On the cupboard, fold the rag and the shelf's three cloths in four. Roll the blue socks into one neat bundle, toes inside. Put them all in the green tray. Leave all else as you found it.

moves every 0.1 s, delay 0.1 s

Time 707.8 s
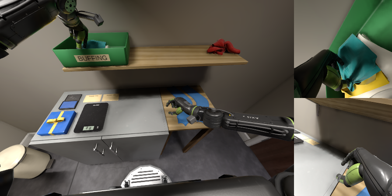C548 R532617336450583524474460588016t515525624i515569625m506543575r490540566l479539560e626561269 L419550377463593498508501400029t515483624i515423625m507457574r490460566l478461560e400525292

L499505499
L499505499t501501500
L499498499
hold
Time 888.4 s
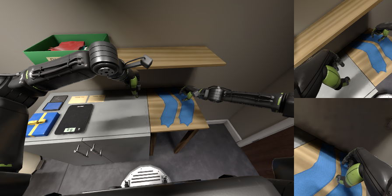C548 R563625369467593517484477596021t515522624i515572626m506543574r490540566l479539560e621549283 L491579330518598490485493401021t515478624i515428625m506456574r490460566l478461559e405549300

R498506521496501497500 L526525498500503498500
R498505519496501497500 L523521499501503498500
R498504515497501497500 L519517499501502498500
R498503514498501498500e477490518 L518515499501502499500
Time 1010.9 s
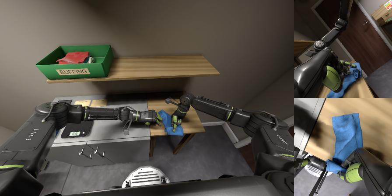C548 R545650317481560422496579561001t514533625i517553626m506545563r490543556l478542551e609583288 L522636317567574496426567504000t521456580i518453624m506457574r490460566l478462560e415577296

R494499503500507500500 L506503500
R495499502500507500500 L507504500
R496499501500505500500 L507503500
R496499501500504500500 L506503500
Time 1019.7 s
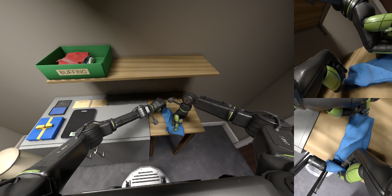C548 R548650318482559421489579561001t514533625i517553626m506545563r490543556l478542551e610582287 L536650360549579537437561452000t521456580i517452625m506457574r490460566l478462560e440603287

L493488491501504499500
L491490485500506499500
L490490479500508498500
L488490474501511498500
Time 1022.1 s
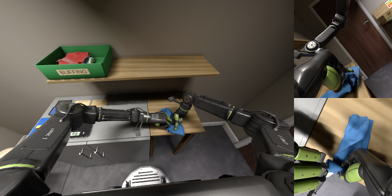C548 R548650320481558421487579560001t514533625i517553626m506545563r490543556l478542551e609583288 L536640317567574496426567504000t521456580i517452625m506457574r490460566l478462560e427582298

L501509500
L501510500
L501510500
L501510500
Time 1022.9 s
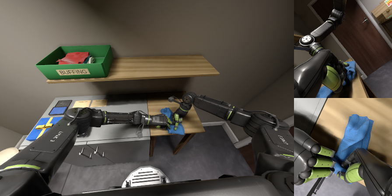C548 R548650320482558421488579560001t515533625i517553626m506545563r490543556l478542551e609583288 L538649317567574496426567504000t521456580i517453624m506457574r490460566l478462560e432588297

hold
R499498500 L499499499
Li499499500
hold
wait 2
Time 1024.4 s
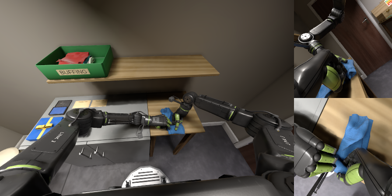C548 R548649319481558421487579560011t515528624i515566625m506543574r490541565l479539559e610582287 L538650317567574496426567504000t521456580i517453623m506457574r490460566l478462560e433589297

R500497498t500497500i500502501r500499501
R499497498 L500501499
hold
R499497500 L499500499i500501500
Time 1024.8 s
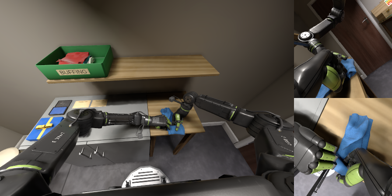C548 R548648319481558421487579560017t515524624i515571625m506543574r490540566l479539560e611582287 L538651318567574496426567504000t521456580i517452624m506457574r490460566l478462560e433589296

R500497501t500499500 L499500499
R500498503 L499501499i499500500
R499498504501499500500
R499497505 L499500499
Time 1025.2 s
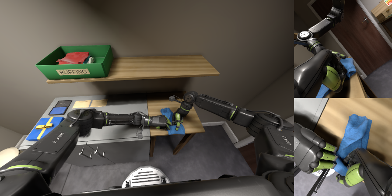C548 R549647320481558421487579560019t515523624i515571626m506543574r490540566l479539560e610582287 L538652318567574496426567504000t521456580i517453624m506457574r490460566l478462560e434589296

R500498506502500500500 L499500499
R500498507 L500501499
R500498507502500500500 Li500499500
R500497507502500501500
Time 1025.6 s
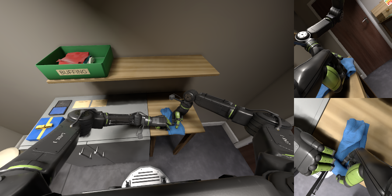C548 R549647322482560422487577562019t515523624i515571626m506543574r490540566l479539560e610581288 L538652318567574496426567504000t521456580i517453624m506457574r490460566l478462560e434590296

R500497506502500501500t500499500 L499499499
R500497505502500500500
R500496504503500500500i500501500
R501495503504500501500 Li499497501
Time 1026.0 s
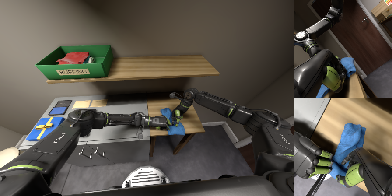C548 R549646326481562424486575564019t515523624i515571626m506543574r490540566l479539560e609581289 L538652318567574496426567504000t521456580i518454624m506457574r490460566l478462560e434590296

R501493502505500501500t500499500i500501500
R502490500507500501500 Li499496501
R502488500509501502500t500498500i500501500
R502487500509501502500
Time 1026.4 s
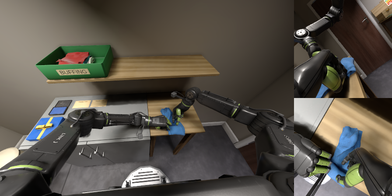C548 R550644327480567429485570570021t515522624i515572626m506543574r490540566l479539560e612580287 L538652318567574496426567504000t521456580i517453624m506457574r490460566l478462560e434590296

R501487500510500503500i500501500 Li499496501
R501487500512500503500i500501500 L499499499
R502488498512501502500t501499500i500501500
R502490498512501502500i500501500 Li499495501
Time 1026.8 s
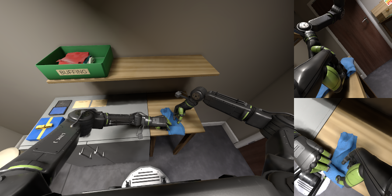C548 R551639328477577441483557580023t514520624i515573626m506543574r490540566l479539560e618576281 L538652318567574496426567504000t521456580i517453624m506457574r490460566l478462560e434590296

R501492498512501502500t500498500i500502500
R501495497512501502500
R501497495512501502500t500497500i500503500 Li499495502
R501497492513500502500i500502500
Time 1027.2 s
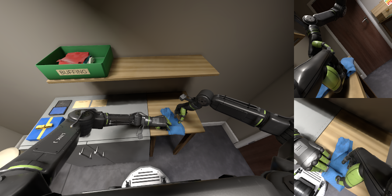C548 R552637329475585454483543589025t515519624i515575626m506543574r490540566l479539560e623574275 L538652318567574496426567504000t521456580i517452624m506457574r490460566l478462560e434590296

R501497490514501502500t500497500i500502500 Li499497501
R501497488515501503500
R501497486516501503500t500498500i500502500 Li500502500
R501497485516501502500 Li500503499
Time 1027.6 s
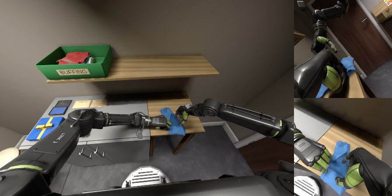C548 R553636326471593476483520597029t515516624i515577626m506543574r490540566l479539560e628570265 L538653318567574496426567504000t521456580i516448626m506457574r490460566l478462560e434590296

R501497485516501502500t500497500i500503500 Li501503499
R501498484517501502500t500498500 Li500503499
R501499483516501502500t500497500i500503500
R500499484515500502500
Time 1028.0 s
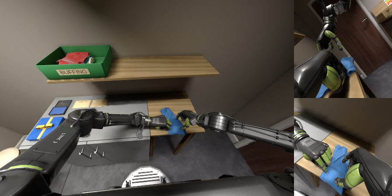C548 R554636321468595501485494599033t515513624i515580626m506543574r490540566l479539560e632566256 L538652318567574496426567504000t521456580i517451625m506457574r490460566l478462560e434590296

R500499485514500502500t500497500i500502500 Li500502500
R501499486513501502500 Li500501500
R501499488512501501500t500498500i500502500
R500499490510501501500 Li500499500
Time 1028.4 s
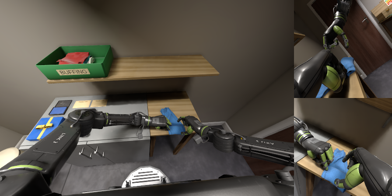C548 R554635315465591521486473595037t515511624i515583626m506543574r490540566l479539560e634563250 L538653318567574496426567504000t521456580i517453624m506457574r490460566l478462560e434590296

R500499491508500501500t500498500i500503500
R499499493506500501500
R499499496504500500500 Li500501500
R499499498502500500500 Li500502500
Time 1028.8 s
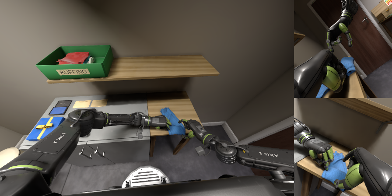C548 R554635312464588532487462591040t515509624i515585626m506543574r490540566l479539560e634563248 L538653318567574496426567504000t521456580i517452624m506457574r490460566l478462560e434590296

Li500501500
Li500499500
hold
hold
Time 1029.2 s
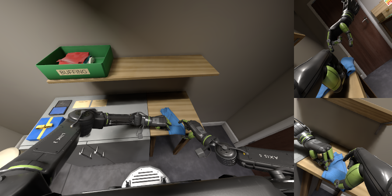C548 R554635312464587534487459590041t515508624i515586626m506543574r490540566l479539560e634564248 L538653318567574496426567504000t521456580i517453624m506457574r490460566l478462560e434590296

Li500498501
R499499498501500500500 Li500498501
R499500496503501500500
R499503493505502500500t500499500
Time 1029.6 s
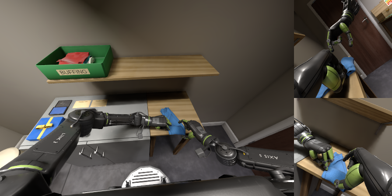C548 R554635312464587535487459590041t515508624i515586626m506543574r490540566l479539560e634564248 L538653318567574496426567504000t521456580i518453624m506457574r490460566l478462560e434590296

R497505490509504499500e497515500
R496507487513505499500
R496508485516505500500
R496510483517505500500
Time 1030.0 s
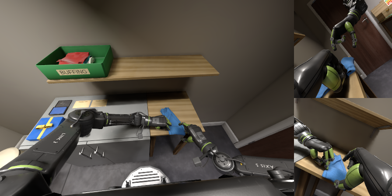C548 R554637308467581548491447584042t515507624i515586626m506543574r490540566l479539560e633570247 L538653318567574496426567504000t521456580i518452625m506457574r490460566l478462560e434590296

R496510484517506499500
R497510487516505499500
R497509490514503500500
R497509493511502500500
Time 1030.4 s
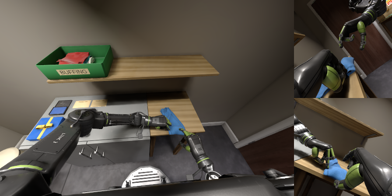C548 R553641303471569567496430571042t515507624i515586626m506543574r490540566l479539560e628584243 L538652318567574496426567504000t521456580i518452625m506457574r490460566l478462560e434590296

R498508498509501500500
R499506501508500499500
R499505504508499499500
R499506506507499500500
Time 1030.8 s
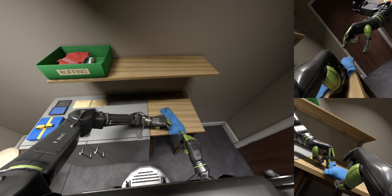C548 R552645302473555579498418557042t515507624i515586626m506543574r490540566l479539560e625592241 L538652318567574496426567504000t521456580i518452625m506457574r490460566l478462560e434590297

R499505508506499500500
R499504509505499499500
R499504509504499499500
R499504509502500500500
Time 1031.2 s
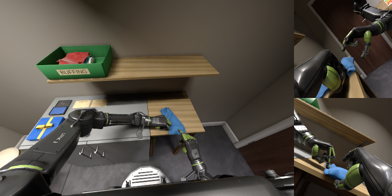C548 R552647306472548583496413549042t515507624i515586626m506543574r490540566l479539560e622596242 L538653318567574496426567504000t521456580i518452625m506457574r490460566l478462560e434590297

R498503510501500500500
R498502511
R498502511
R499502510
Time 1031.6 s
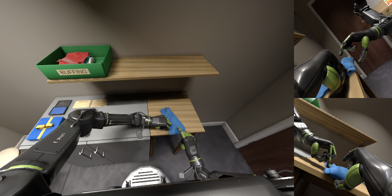C548 R552649311472546584496412547042t515507624i515586626m506543574r490540566l479539560e620598244 L538652318567574496426567504000t521456580i518452625m506457574r490460566l478462560e434590296

R499502508
R498503505
R499505502
R499506500
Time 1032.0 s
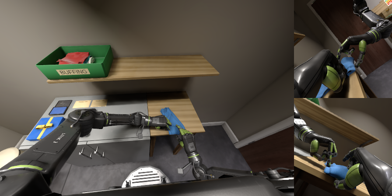C548 R551650315472546584496412547042t515507624i515586626m506543574r490540566l479539560e619599245 L538653318567574496426567504000t521456580i518452625m506457574r490460566l478462560e434590296

R499506499
R499508499
R499508500
R499508500
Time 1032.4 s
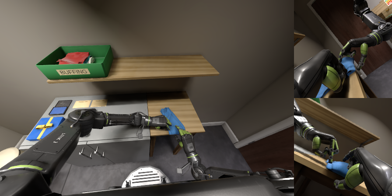C548 R551653315472546584496412547042t515507624i515586626m506543574r490540566l479539560e617602245 L538652318567574496426567504000t521456580i518452625m506457574r490460566l478462560e434590296

R500507499
R500506499
R499504499
R499503499
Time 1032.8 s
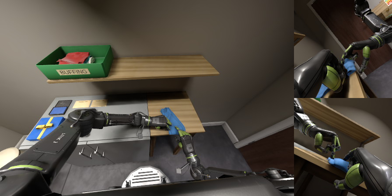C548 R552657315472546584496412547042t515507624i515586626m506543574r490540566l479539560e615604245 L538653318567574496426567504000t521456580i518452625m506457574r490460566l478462560e434590296

hold
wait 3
Ri500500499
R499500499
R499501499
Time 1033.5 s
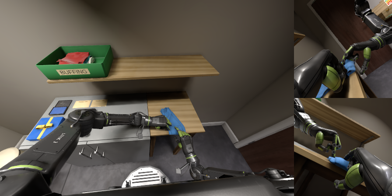C548 R551658315472546584496412547042t515507624i515586625m506543574r490540566l479539560e615604245 L538653318567574496426567504000t521456580i518452625m506457574r490460566l478462560e434590296

hold
R499500500
R499500500i500500501
R499500499
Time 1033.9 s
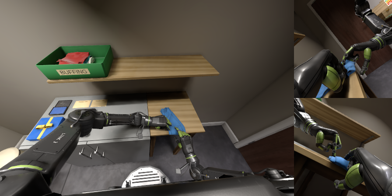C548 R551659315472546584496412547043t515507624i515587625m506543574r490540566l479539560e614605245 L538652318567574496426567504000t521456580i518452625m506457574r490460566l478462560e434590296

R499501499
hold
R499500499
R499500499i500498500
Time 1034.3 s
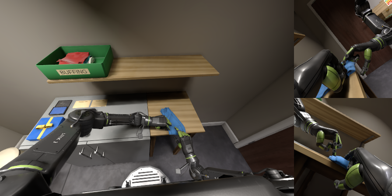C548 R551660315472546584496412547043t515507624i515588626m506543574r490540566l479539560e614605245 L538652318567574496426567504000t521456580i518452625m506457574r490460566l478462560e434590296

hold
R500501499i501498500
hold
R499501500
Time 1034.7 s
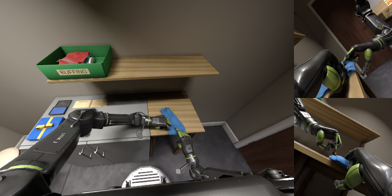C548 R552660315472546584496412547043t515507624i515587625m506543574r490540566l479539560e614605245 L538653318567574496426567504000t521456580i518452625m506457574r490460566l478462560e434590296

Ri500498500
R499500499
R499500499m500500501
R499501499i500497500
R499499499
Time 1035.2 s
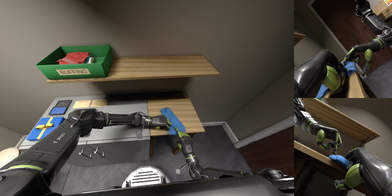C548 R551661315472546584496412547043t515507624i515587625m506543574r490540566l479539560e614606245 L538653318567574496426567504000t521456580i518452625m506457574r490460566l478462560e434590296

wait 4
Ri500496500m499501499
hold
L498497499
L496495499
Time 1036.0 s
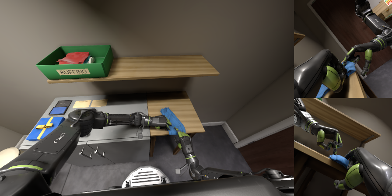C548 R551661315472546584496412547043t515507624i515587625m506544574r490540566l479539560e614605245 L538652318567574496426567504000t521456580i518452625m506457574r490460566l478462560e434590296

Rm501500501 L493492499
Rm501499501 L490490499
Ri500496501 L489489500
R500499498 L489488500
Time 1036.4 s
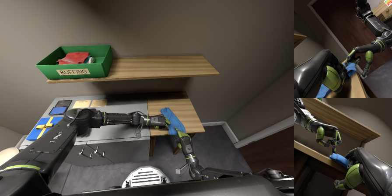C548 R551661315472546584496412547043t515507624i515587625m506544574r490540566l479539560e614605245 L536650318567574496426567504000t521456580i518452625m506457574r490460566l478462560e431588297

R500499497t501503500i501495500m500500499l500500499 L489489500
R500498496t501508500i501491500m500500497r500501498l500500498 L490491501
R500498495t500502500i500499500m500500499r500501500l501500500 L490492503
R499498495t500506500i500494500m500500499r500500499l500500499 L489491504
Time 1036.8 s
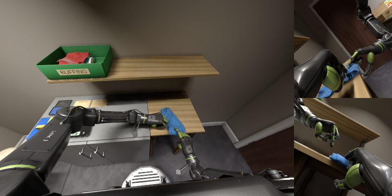C548 R552660314472546584496412547038t515511624i515584626m506544573r490540565l479539559e614605245 L531645319567574496426567504000t521456580i518452625m506457574r490460566l478462560e426585297

R499498496t500501500i500497500m500500501r500500501l500500501 L489491505
R499498497t500505500i500492500m500500499r500500499l500500499 L490493505
R500498497t500501500i500499500m500500501r500500501l500500501 L491495504
R500498496501500500500t500505499i500494499m500500499r500500499l500500499 L493495503
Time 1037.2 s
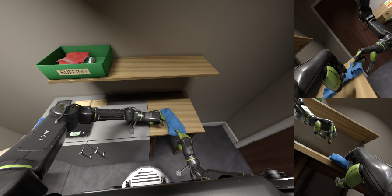C548 R552660313472546584496412547033t515515624i515583626m506543573r490541565l479539559e615605244 L527642321567574496426567504000t521456580i518452625m506457574r490460566l478462560e423581298

Rt500501500i500498500m500500501r500500501l500500501
R499498498501500500500t500505500i500493500m500500499r500500499l500500499
R499497498502500500500t500500501i500497500m500500501r500500501l500500501 L499499499
R499497498502500500500t501505499i501493499m499500500r500500499l501500500
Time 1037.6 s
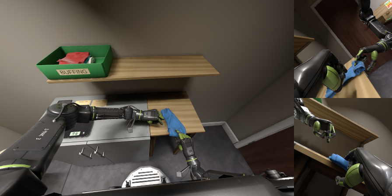C548 R552659312472545585496411546029t515518624i515581626m506543573r490540565l478539559e615605244 L525641322567574496426567504000t521456580i518452625m506457574r490460566l478462560e422580298

R499498498502500500500t500501500i500498500m500500502r500500501l500500501
R499497499503500501500t500505499i500494499m501500500r499500500l500500499
R499497499503500501500t499500500i500495500m500500501r500500501l500500501
R500497499503500500500t499501500i500495500
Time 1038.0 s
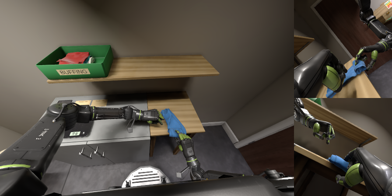C548 R552658311471542586497409542023t515522624i515577625m506543574r490540565l478539559e614605244 L525641322567574496426567504000t521456580i518452625m506457574r490460566l478462560e422580298

R500497499503500500500t500501500i500496500
R499497499503500500500t500503500i500495500
R499498499503500500500i500495500
R500498499503500500500t500503500i500495500
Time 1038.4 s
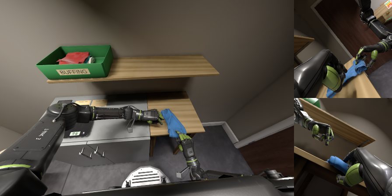C548 R552657311471538588497408538019t515524624i515573625m506543574r490540566l479539560e613606244 L525641322567574496426567504000t521456580i518452625m506457574r490460566l478462560e422580298

R500497499t500499501i500499500
R499497499502500500500t500503500i500494499m500500499r500500499l500500499
Rt500503500i500494500m500501500r499500500
R499498499501500500500t500504499i500495499
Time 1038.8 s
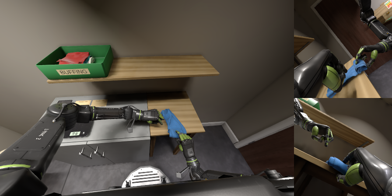C548 R552657311471535589497406535016t515525624i515570625m506543574r490540566l479539560e613607244 L525641322567574496426567504000t521456580i518452625m506457574r490460566l478462560e422580298

Rt500499500i500499500m500500501r500500501
Rt500504499i500495499r501500500
Rt501508498i501491498m500500497r500500497l501500498
Rt501511498i502489497m500500497
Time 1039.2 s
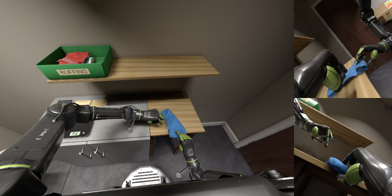C548 R552656311471534590497406534012t515528624i515567625m506543574r490540566l478539559e613607244 L525641322567574496426567504000t521456580i518452625m506457574r490460566l478462560e422580298

Rm500500497r500500497l501501497
Rt500504499m500500497r500500497
Ri500494499m500500497l501500498
Rt499500500i500496499m500500497r500500497l500500498
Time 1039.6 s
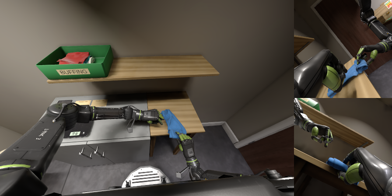C548 R552656311471534590497406534002t516536623i516562624m506543571r490540563l479540556e613607244 L525641322567574496426567504000t521456580i518452625m506457574r490460566l478462560e422580298

Rt500498501i500497500m500500497l500500498
Rt500498501i500498500m500501498r500501498
Rt500498501i500498500m500501500r500501500
Rm500500502r500501501l500500501
